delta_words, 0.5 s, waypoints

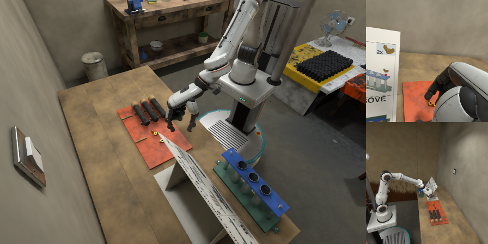R 10 636 549, 2 95 -30, -100 2 0, 30, tips 21 31 176, 22 103 178, 9 62 105, -14 57 94, -30 56 85. Base. Camera 782, 2 74 67, 100 -3 0

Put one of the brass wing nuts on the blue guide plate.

R left 117 down 51 away 88 tipaway 3 cw 14 tipleft 1 open 1t500501500i500500500m500500500l500500500 B500500500
